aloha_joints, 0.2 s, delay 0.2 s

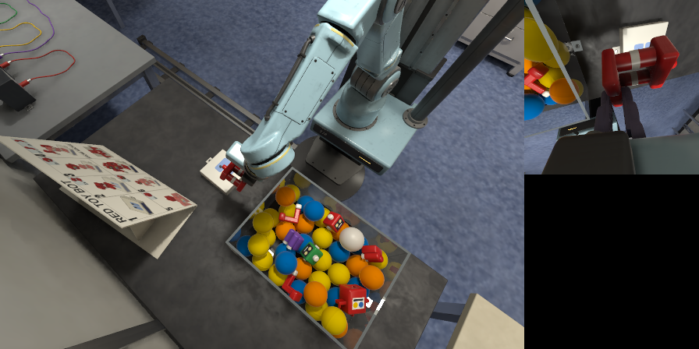R joints 10 28 10 100 -41 67 -13, 555 -73 174, -4 -25 -97, 12 -96 24, 13. Torso joints 459. Base. Camera 747 112 763, -32 -26 -91, -64 77 1
[0.172, 0.487, 0.167, 1.738, -0.713, 1.165, -0.225, 0.18, 0.459, 0.000, 0.000, 0.000]

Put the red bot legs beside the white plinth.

[0.407, 0.519, 0.111, 1.676, -0.461, 1.239, -0.200, 0.00, 0.459, 0.000, 0.000, 0.000]
